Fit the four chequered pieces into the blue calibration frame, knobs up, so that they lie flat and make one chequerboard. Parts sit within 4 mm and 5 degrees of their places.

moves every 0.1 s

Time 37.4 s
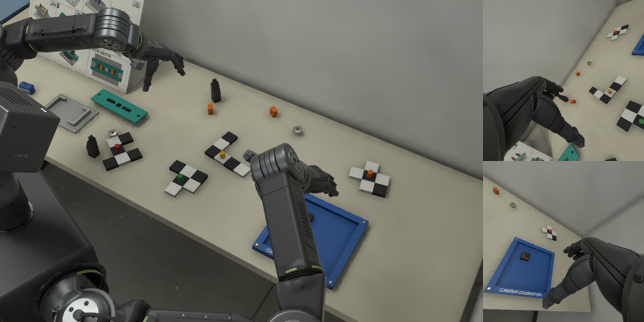C549 R527717416500600500580500561080t513490603i518589604m503590605r489590602l476588586e513686327 L450712501500600500421500439081t513510603i518411604m503410605r489410602l476412586e358688499

R499499499 L499499499
B501500504
B502502515
B504503529
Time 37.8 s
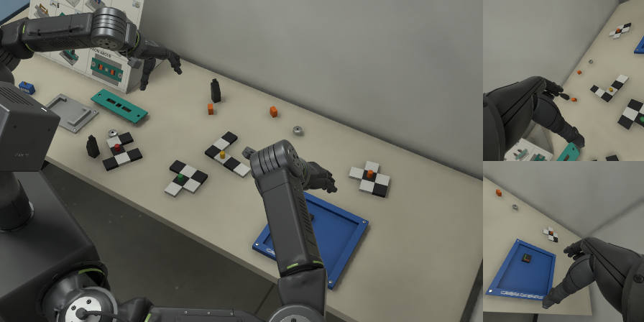C549 R526717420500600500578500563080t513490603i518589604m503590605r489590602l476588586e514686329 L446712503500600500422500437081t513510603i518411604m503410605r489410602l476412586e356688498

B506505543
B508506556
B509507566
B510508573
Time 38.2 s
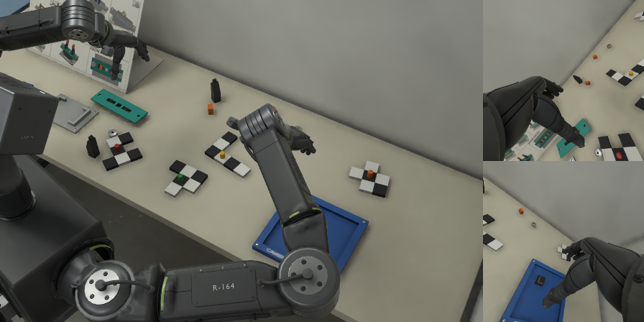C549 R517717446500600500566500575080t513490603i518589604m503590605r489590602l476588586e520686352 L425712515500600500434500425081t513510603i518411604m503410605r489410602l476412586e339688495

B511509576
R499499499 B511509576
B510508574
B510507568
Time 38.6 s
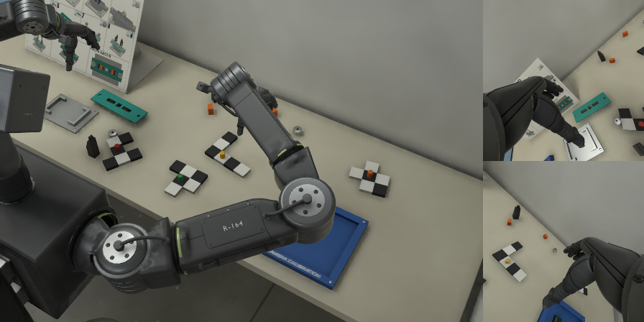C549 R498717477500600500549500587080t513490603i518589604m503590605r489590602l476588586e522686385 L394712524500600499452500413081t513510603i518411604m503410605r489410602l476412586e314688486

B509507559
B507506547
B504504533
B502501518
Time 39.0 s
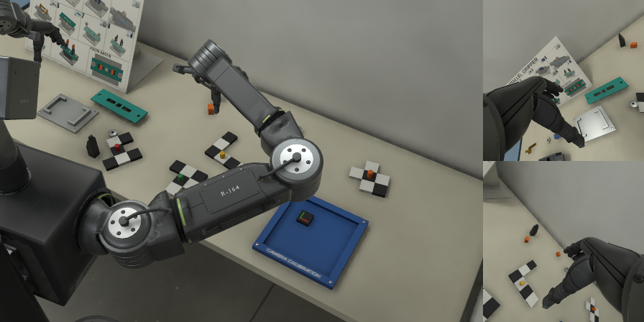C549 R485717493500600499537500593080t513490603i518589604m503590605r489590602l476588586e519686407 L375712526500600499463500407081t513510603i518411604m503410605r489410602l476412586e299688478

hold
hold
hold
hold
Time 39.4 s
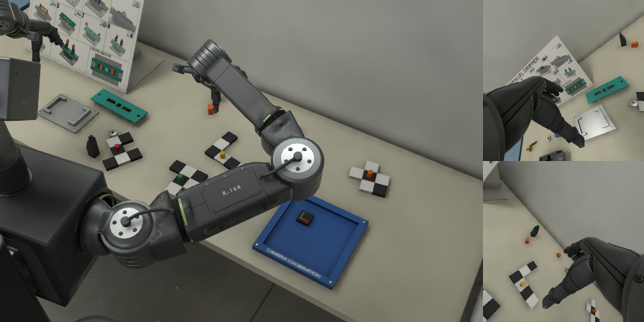C549 R485717492500600500537500593080t513490603i518589604m503590605r489590602l476588586e519686409 L375712526500600500463500407081t513510603i518411604m503410605r489410602l476412586e298688477

hold
hold
hold
hold
Rr500499500
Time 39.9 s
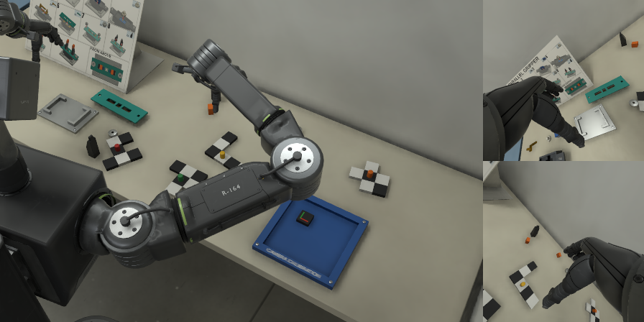C549 R485717493500600500537500593080t513490603i518589604m503590605r489590602l476588586e519686409 L375712526500600500463500407081t513510603i518411604m503410605r489410602l476412586e298688477

Ri501500500m501500500r500483501l501493503
Ri502500500r501456489l503469505
Rm502500500r502447464l506449489
Rr502464455l505454464
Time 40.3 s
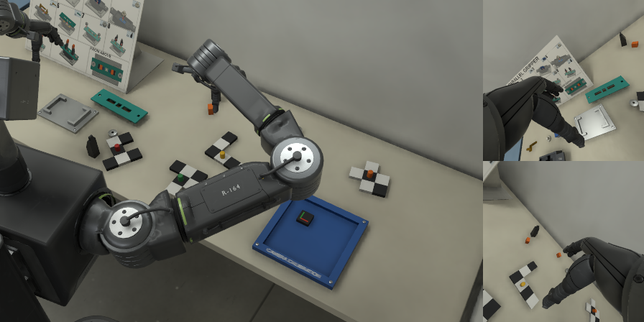C549 R485717493500600500537500593080t513490603i520589604m505590605r491538580l479544585e519686409 L375712526500600500463500407081t513510603i518411604m503410605r489410602l476412586e298688477

Rr501487466l504477460
Rl501497475
Rr500500496l500500494
Rr500500498l500500498
R498501499500500502500
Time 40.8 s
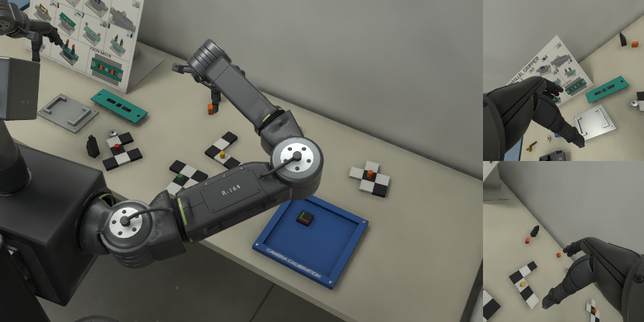C549 R485717493500600500537500593080t513489603i520589604m505590605r491534556l482532551e519686409 L375712526500600500463500407081t513510603i518411604m503410605r489410602l476412586e298688477

R492503498500501507500l500500499
R483507497499502514500l500500499
R473510495498503523500e501508500
R462511494496505533500e502508498
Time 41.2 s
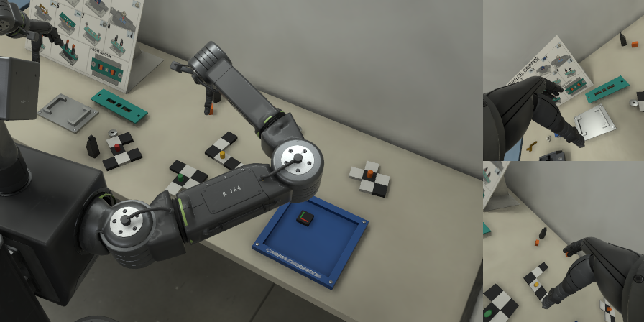C549 R479719492484599499539508592080t513489603i520589604m505590605r491534556l482533550e519687409 L375712526500600500463500407081t513510603i518411604m503410605r489410602l476412586e298688477

R453509491494507543500e503512496
R444503489491511552500e503515496
R440494488488516561500e504518493
R439482489482521569500e504521493
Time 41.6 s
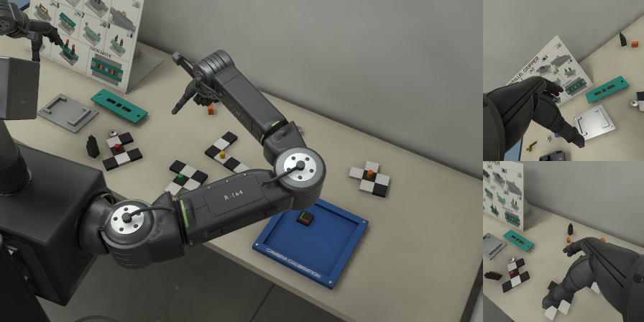C549 R460720489433574496537538585080t513489603i520589604m505590605r491534556l482533550e520691407 L375712526500600500463500407081t513510603i518411604m503410605r489410602l476412586e298688477

R444469492476526577500e504523492
R456456498469530583500e504523490
R473448506461533587500e504523488
R495444515453536591500
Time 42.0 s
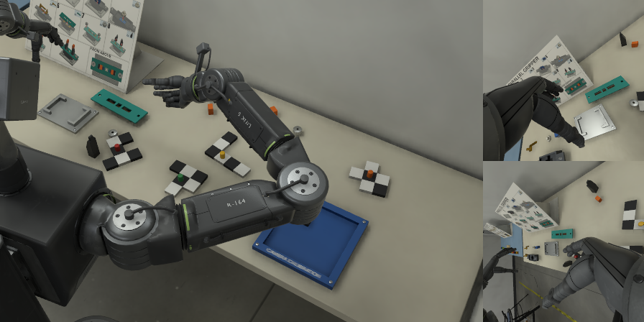C549 R444704489401494514503583555080t513489603i520589604m505590605r491534556l482533550e522698404 L375712526500600500463500407081t513510603i518411604m503410605r489410602l476412586e298688477

R518449525446537594500
R541462532439537596500
R560483537435536597500
R574509536431535598500
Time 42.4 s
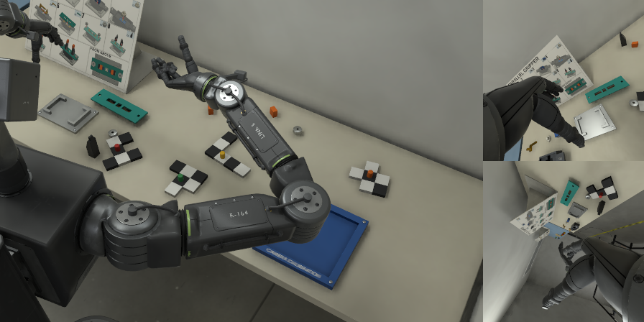C549 R458690502460443572428568514080t513489603i520589604m505590605r491534556l482533550e523706399 L375712526500600500463500407081t513510603i518411604m503410605r489410602l476412586e298689477

R578536531430534597500
R575560521430534595500
R565575510432534590500e500514484
R551579501435534582500e499509492
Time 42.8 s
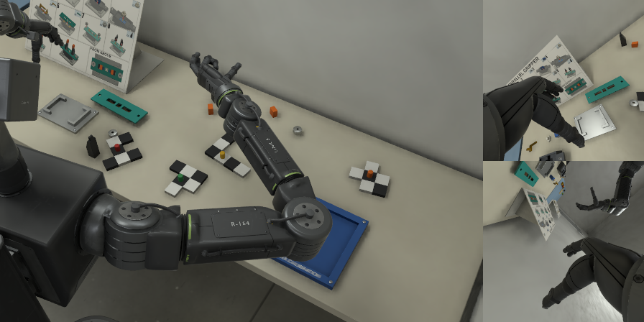C549 R484710510526509596405483527080t513489603i520589604m505590605r491534556l482533550e523711393 L375712526500600500463500407081t513510603i518411604m503410605r489410602l476412586e298689477

R534574495439533570500
R518563492443530557500
R505548488446526545500e498489521
R495535484450522536500e498483524
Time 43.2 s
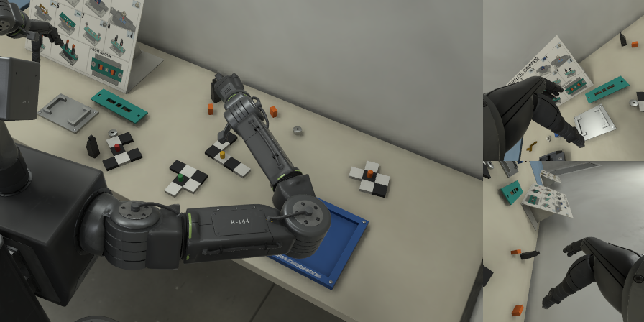C549 R491732507524578558441464572080t513489603i520589604m505590605r491534556l482533550e523711395 L375712526500600500463500407081t513510603i518411604m503410605r489410602l476412586e298688477

R489523479455517528500e498480523
R486515477460514522500e498480520
R486508476466510517500e497482519
R487503478472508513500e497484516
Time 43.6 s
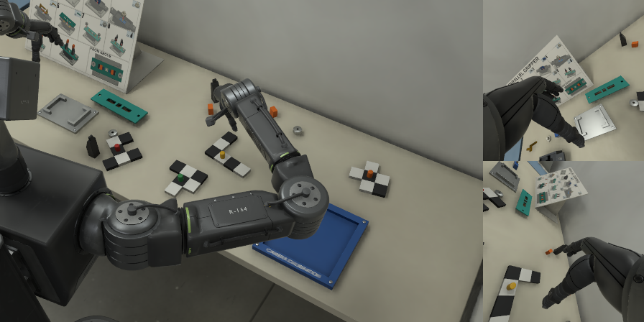C549 R486738498507598517461487591080t513489603i520589604m505590605r491534556l482533550e522705401 L375712526500600500463500407081t513510603i518411604m503410605r489410602l476412586e298688477

R489500482478505509500
R492499487485503506500
hold
hold
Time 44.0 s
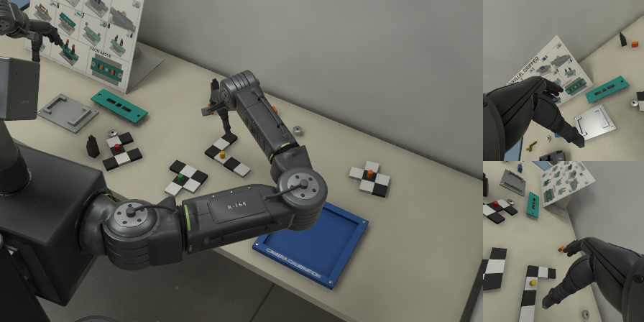C549 R483738494500600500465500593080t513489603i520589604m505590605r491534556l482533550e521702404 L375712526500600500463500407081t513510603i518411604m503410605r489410602l476412586e298688477

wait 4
R500499498
hold
hold
hold
R499504499t500501500i500496501m500498500
R499512499t500507501i500490501m500493500
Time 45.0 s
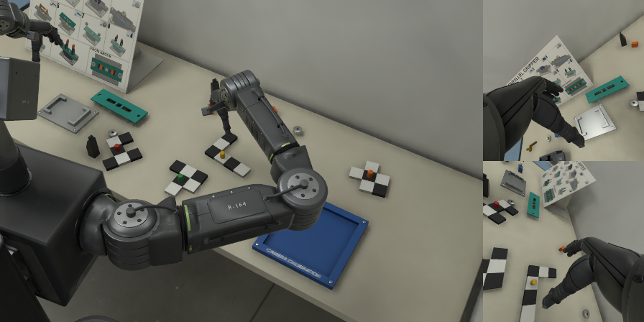C549 R483738494500600500465500593080t513490603i520588605m505589605r491534556l482533550e522702404 L375712526500600500463500407081t513510603i518411604m503410605r489410602l476412586e298688477

R499528499t500511501i500486501m500488500
R500543499t500515501i500488500m500488500
R500554498t500513500i500489500m500488500
R500556498t500512500i500489500m500488500
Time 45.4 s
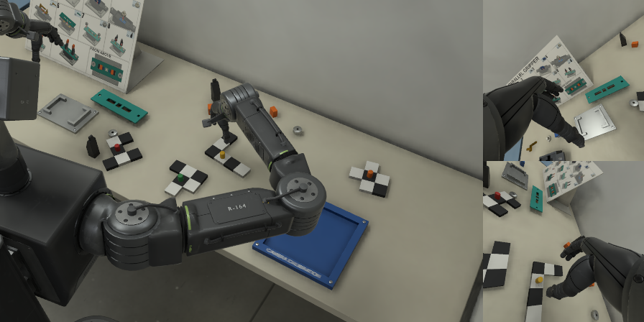C549 R483750494500600500464500593056t513505605i520572605m505575605r491534556l482533550e521707404 L375712526500600500463500407081t513510603i518411604m503410605r489410602l476412586e298688477

R500546498t500513500i500488500m500488500e497516501
R500532499t500513500i500488500m500488500e498510501
R500517499t500511500i500495500m500488500
Rt500503500i500494500m500495500
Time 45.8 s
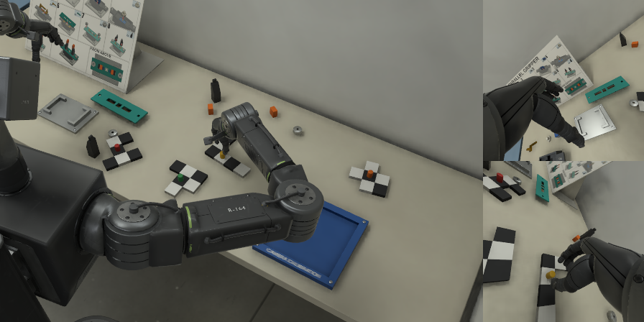C549 R483762494500600500464500593028t513519605i520559606m505560605r491534556l482533550e521711404 L375712526500600500463500407081t513510603i518411604m503410605r489410602l476412586e298688477

Rt500503500m500495500
Rt500503499i500497499m500497499
Rt501516496i499492498m500491497r500500498l501500499
Rt500502500i500499500m500499500r500501500l501500500
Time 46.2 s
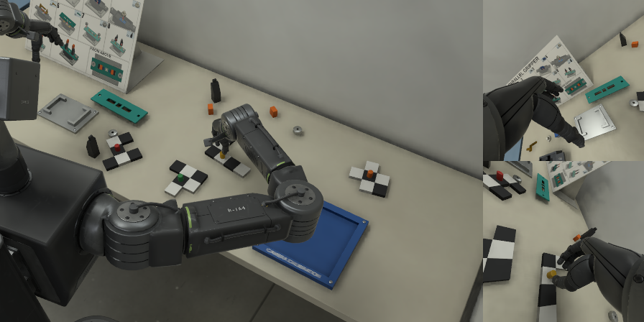C549 R483763494500600500464500593016t513525604i519554605m505554604r491534555l482533550e520711404 L375712526500600500463500407081t513510603i518411604m503410605r489410602l476412586e298688477

R500501499t501508498i500495499m500496499r500500499l501500499
R500503499t499494502i501504501m500504502r500500501l500500501
R500509499
R500515499m500503501
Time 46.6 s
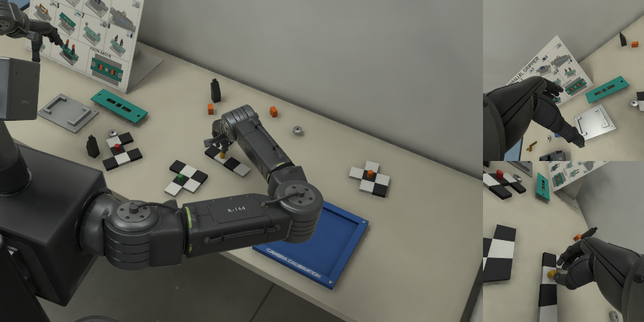C549 R483764494500600500465500593016t513526604i520554605m505555605r492534555l482533550e520711404 L375712526500600500463500407081t513510603i518411604m503410605r489410602l476412586e298688477

R500518499
R500515499
R500510499t500506500i500495500m500495500
R500506499
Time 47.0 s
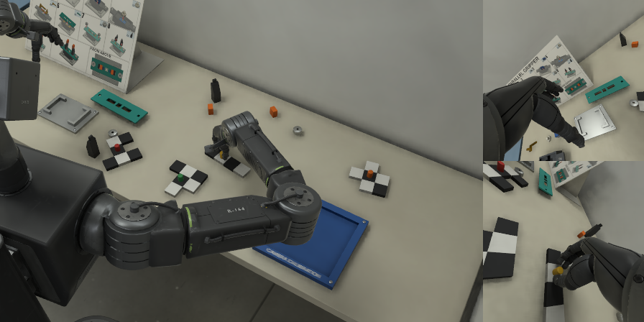C549 R483769494500600500464500593017t512525605i520555605m505555605r492534556l482533550e520714404 L375712526500600500463500407081t513510603i518411604m503410605r489410602l476412586e298688477

R500503499t500506500i500494500m500495500
Rt500506500i500494500m500495500
Rt500500499i500494500m500495500
Rt501505498i499498499m500498499
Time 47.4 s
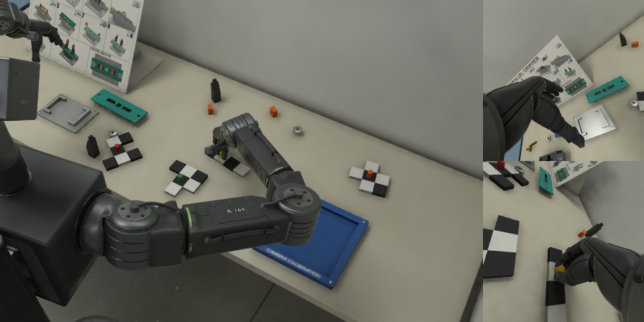C549 R483770494500600500464500593008t512529605i521549606m506549606r492534556l482533550e520714404 L375712526500600500463500407081t513510603i518411604m503410605r489410602l476412586e298688477

R500499499t502512496i498496498m499496497r500500498l500500498
R500496499t502519493i498494497m499494496l501500498
R500488499r500500497
R500478499i499491497m500493497l501501498
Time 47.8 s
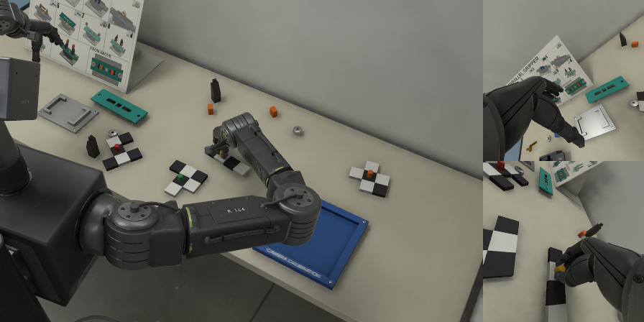C549 R483769494500600500465500593005t512531604i520550606m505549605r492534554l482533548e520714404 L375712526500600500463500407081t513510603i518411604m503410605r489410602l476412586e298688477

R499476499t502515494i498491496r500500498l501500498
Rr500500498l500500498
R499491499m500492496r500500498l500500498
hold
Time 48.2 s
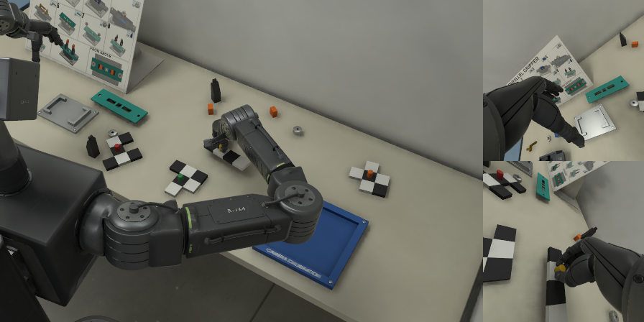C549 R483763494500600500465500594005t512531604i520550605m505549605r492534551l482533546e520712404 L375712526500600500463500407081t513510603i518411604m503410605r489410602l476412586e298688477

R500498499r500500498l500500498
hold
hold
R500495499500501500500r500501498l500501499
R502491497500502500500
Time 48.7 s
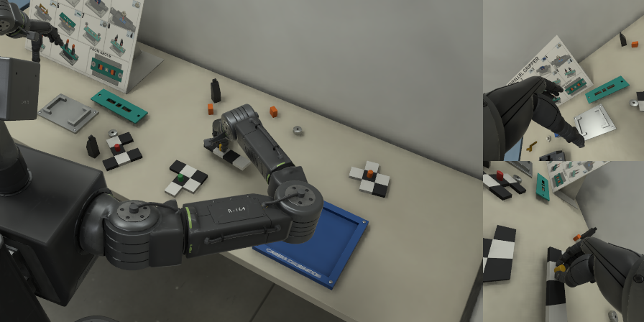C549 R483763494500600500465500594005t512531604i520550605m505549605r492534549l482533544e520711403 L375712526500600500463500407081t513510603i518411604m503410605r489410602l476412586e298688477

R508483491500508500500
R515478483500514499500
R523480474500522499500
R529486467501528498500
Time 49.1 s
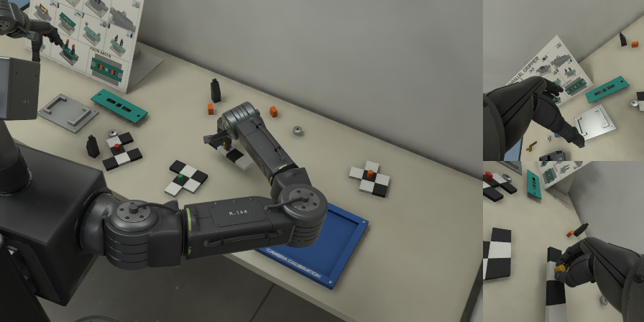C549 R487757490501600500477500597006t512531604i520550605m505549605r492534548l482534544e522709398 L375712526500600500463500407081t513510603i518411604m503410605r489410602l476412586e298688477

R534493463501532498500
R536497462501533498500
R536498461500534498500
R536499461500534498500
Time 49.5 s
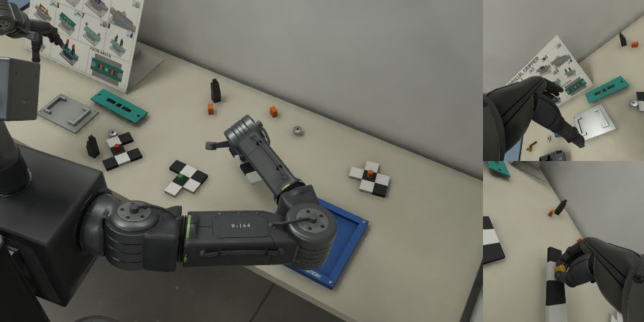C549 R498756478503600500512499599005t512531604i520550605m505549605r492534548l482534544e524707385 L375712526500600500463500407081t513510603i518411604m503410605r489410602l476412586e298688477

R536499461501535498500
R537500461501535498500
R536500461501534498500
R536500460501534498500
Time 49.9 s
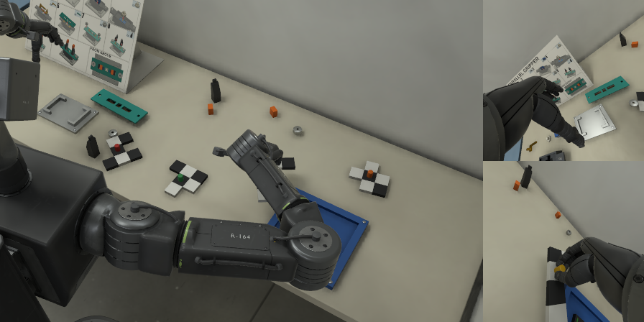C549 R510756466504600500549498587005t512531604i520550605m505549605r492534548l482534544e524704374 L375712526500600500463500407081t513510603i518411604m503410605r489410602l476412586e298688477

R536500460501534497500
R536500461502534497500t501515495r500501499l500501499
R533502464501531497500
R528506469501527498500
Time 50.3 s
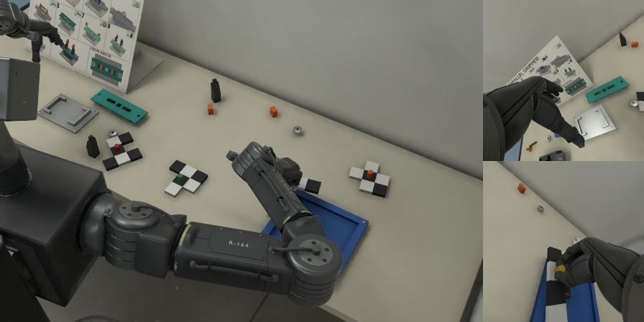C549 R521756453507600500577494564006t512531604i520549605m505549605r492535547l482535543e523702366 L375712526500600500463500407081t513510603i518411604m503410605r489410602l476412586e298688477

R519515478501519499500
R511523487500511499500
R505524494500505499500
R502519497
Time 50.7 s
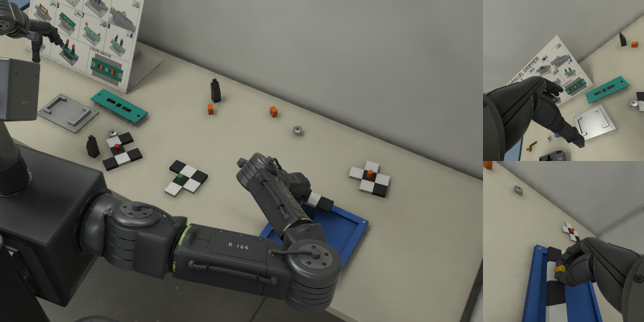C549 R526762448508600500586493550006t512531604i520549605m505549605r492535547l482535543e523702364 L375712526500600500463500407081t513510603i518411604m503410605r489410602l476412586e298688477

R500511498
hold
hold
hold
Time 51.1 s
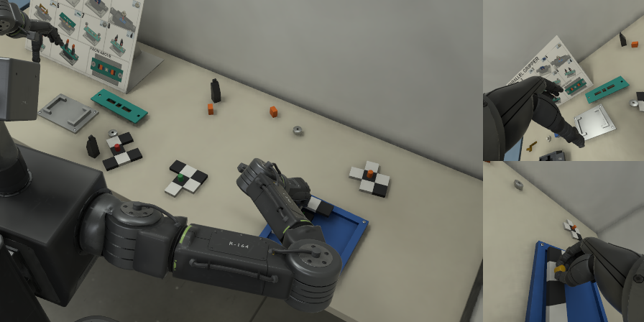C549 R527765448508600500587493549006t512531604i520549605m505549605r492535547l482535543e523703365 L375712526500600500463500407081t513510603i518411604m503410605r489410602l476412586e298688477

hold
R500500500498502502500
R500502501497503503500
R500503501
R500503500
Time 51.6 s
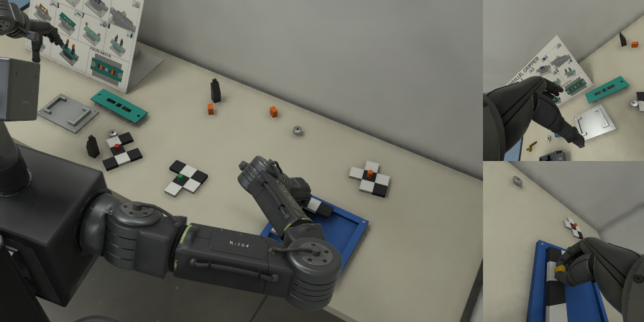C549 R527765448506600497588496548006t512531604i520549605m505549605r492535547l482535543e523703366 L375712526500600500463500407081t513510603i518411604m503410605r489410602l476412586e298688477

R499503499
R499504499500501500500
R499505499
R500505499
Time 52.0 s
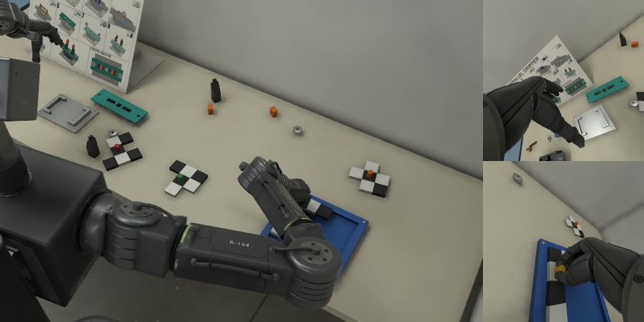C549 R527767448505600497588497547006t512531604i520549605m505549605r492535547l482535543e523704367 L375712526500600500463500407081t513510603i518411604m503410605r489410602l476412586e298688477

hold
hold
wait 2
R499500500
R499501500
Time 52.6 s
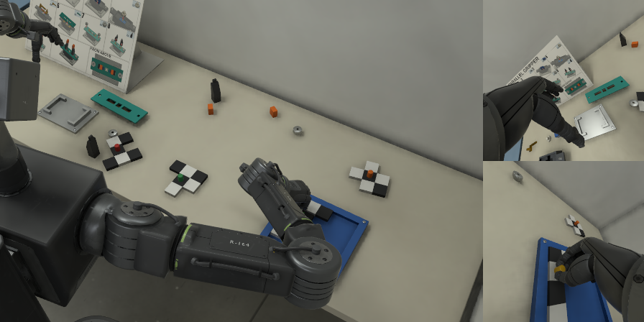C549 R527768448506600497588497547006t512531604i520549605m505549605r492535547l482535543e523704367 L375712526500600500463500407081t513510603i518411604m503410605r489410602l476412586e298688477

R499502500
R499503500t501512496i499494498m499494497r500501500
R499503500t500504499i500498499m500498499
Rt500499500i500501500m500501500r500499500
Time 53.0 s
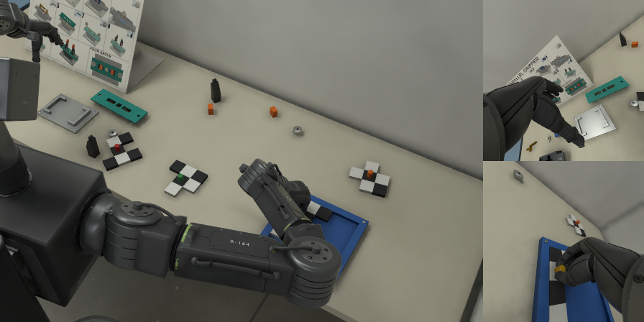C549 R527769448506600497588497547006t512531604i520550605m505549605r492536547l482535543e523705368 L375712526500600500463500407081t513510603i518411604m503410605r489410602l476412586e298688477

Rt500499500i500501500m501501500r500499500
Rt500498500i500502500m500502500
R499497500t500498500i500502500m500502500
R497490500500499500500t501494500i500505500m500505500r500500501l500500501
R489478504500495500500t501494500r500499503
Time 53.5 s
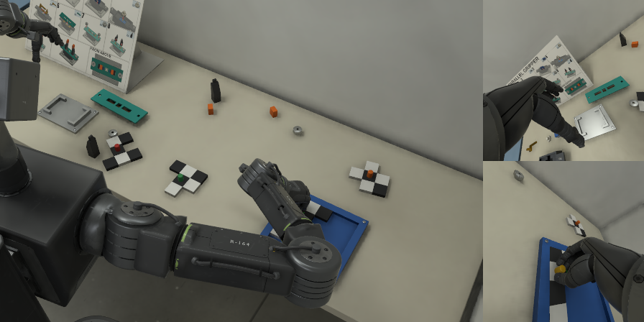C549 R526768448506600497588497547013t512527605i520553605m505553605r492535547l482535543e523705368 L375712526500600500463500407081t513510603i518411604m503410605r489410602l476412586e298688477

R478468509500491501500t501496500i500502500l501498504e502492503
R463465516499485501500r500499506l500499503e503492513
R452469521499480501500l500499505e504491521
R445479524499477501500l500499503e504496527
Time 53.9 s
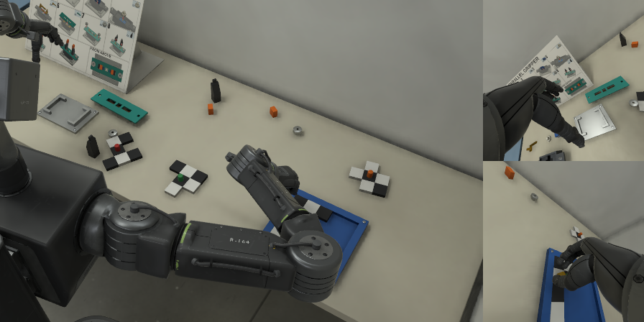C549 R517758453505600497581498558020t513523604i520555605m505556605r492533553l482534547e524702370 L375712526500600500463500407081t513510603i518411604m503410605r489410602l476412586e298688477

R443489525499475502500r500500502l501499503e503498532
R442495525499475502500
R442498525500475502500
R442499525500475502500
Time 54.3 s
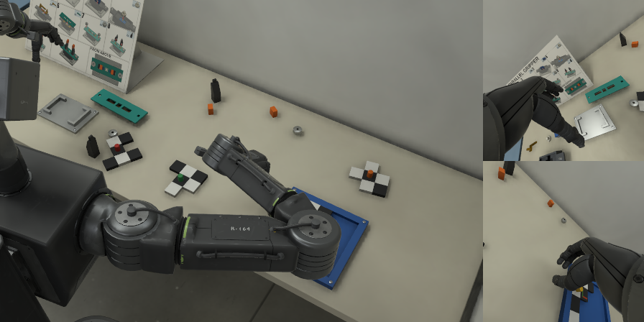C549 R499756461505600497562499578020t513523604i520555605m505556605r492533555l482533550e525702381 L375712526500600500463500407081t513510603i518411604m503410605r489410602l476412586e298688477

R441500525500475502500e497503543
R441500525500475502500e494498547
R441499525500475502500e492496548
R442499525500475502500
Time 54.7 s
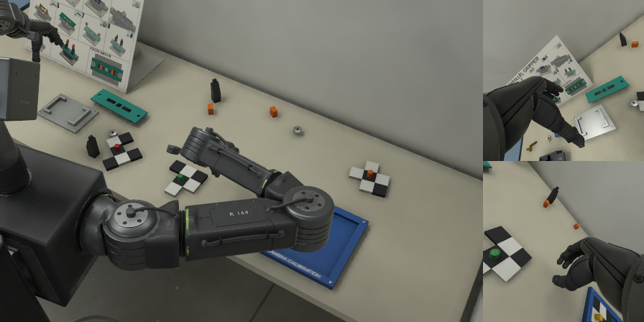C549 R480756470504600498539501592020t513523605i520555605m505556605r492533555l482533550e524703396 L375712526500600500463500407081t513510603i518411604m503410605r489410602l476412586e298688477

R442499525500475502500
R442499525500475502500
R442499525500475502500
R442499525500475502500e478503546
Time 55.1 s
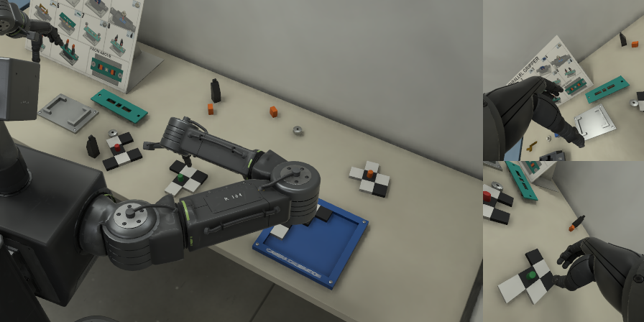C549 R461756478503600498512502599020t513523605i520555605m505556605r492533555l482533550e519704411 L375712526500600500463500407081t513510603i518411604m503410605r489410602l476412586e298688477

R442499525501475502500e476500545
R442499525501475502500
R442499525501475502500
R442499525501475501500
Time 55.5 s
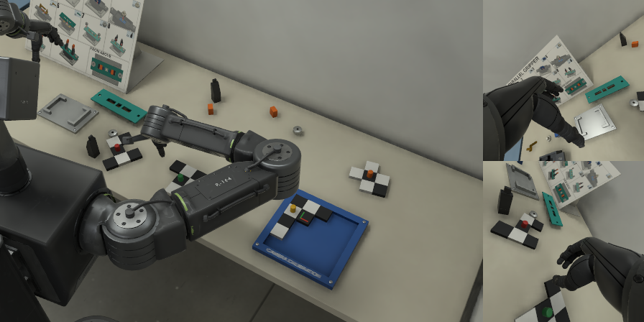C549 R443756487502600498484502599020t513523605i520555605m505556605r492533555l482533550e511704425 L375712526500600500463500407081t513510603i518411604m503410605r489410602l476412586e298688477

R442499525501475501500
R442500525501475502500
R443502525501476502500
R448510523501478502500
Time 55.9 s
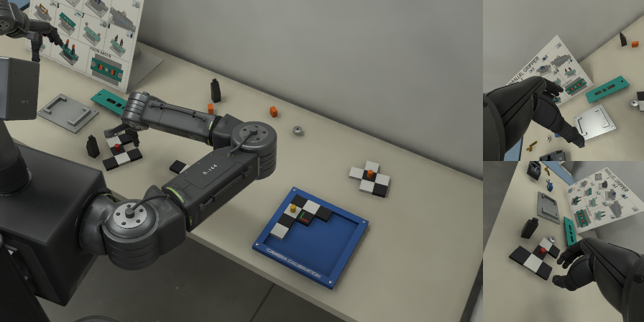C549 R424756495501600499457502590020t513523605i520555605m505556605r492533555l482533550e500705438 L375712526500600500463500407081t513510603i518411604m503410605r489410602l476412586e298688477

R456517519501481502500
R470520513501487502500
R484517507
R494511503501497501500
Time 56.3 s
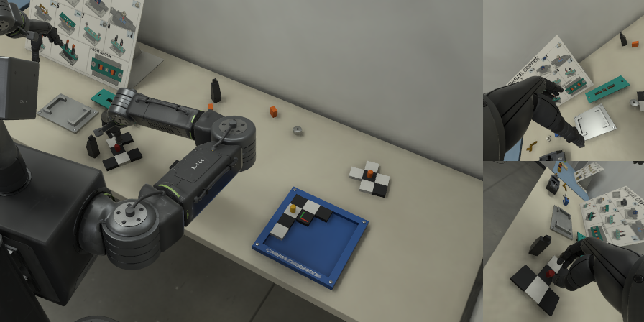C549 R412761500500600499442501582020t513523605i520555605m505556605r492533555l482533550e491708444 L375712526500600500463500407081t513510603i518411604m503410605r489410602l476412586e298688477

hold
hold
hold
hold
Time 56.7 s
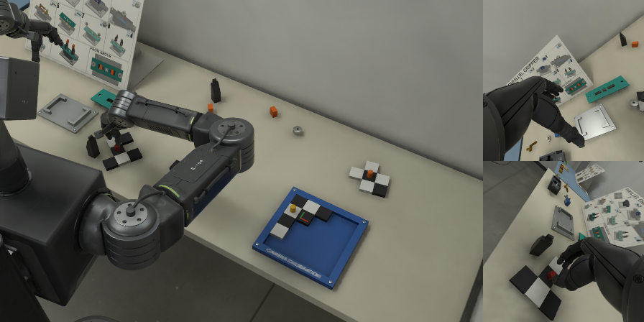C549 R412763501500600500441500581020t513523605i520555605m505556605r492533555l482533550e490709445 L375712526500600500463500407081t513510603i518411604m503410605r489410602l476412586e298688477

hold
hold
hold
R502500498
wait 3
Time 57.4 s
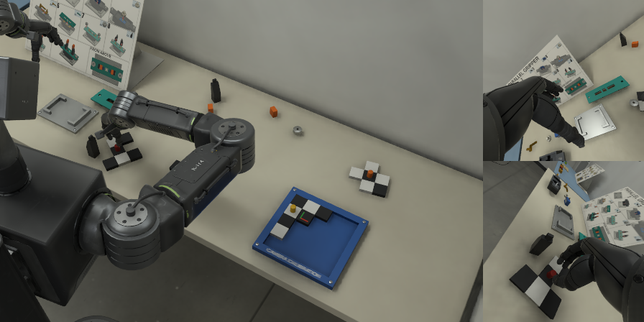C549 R412763501500600500442500581020t513523605i520555605m505556605r492533555l482533550e491710444 L375712526500600500463500407081t513510603i518411604m503410605r489410602l476412586e298688477

R500499499
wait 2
R500501499
R501505499
R501511498
R501516498
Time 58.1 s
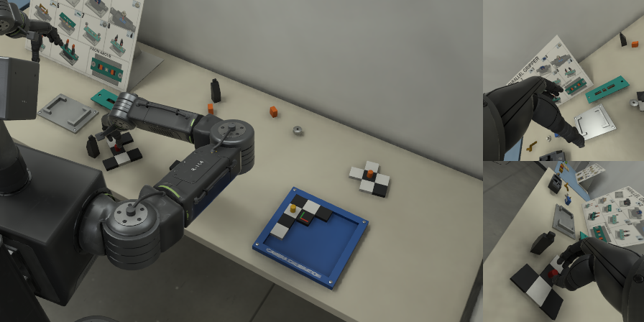C549 R412765501500600500441500581020t513523605i520555605m505556605r492533555l482533550e491710444 L375712526500600500463500407081t513510603i518411604m503410605r489410602l476412586e298688477

R501516498
R500513499t500503500i500498500m500497500
R500508499501500500500t500505500i500496500m500495500
R500504499t500505500i500495500m500495500
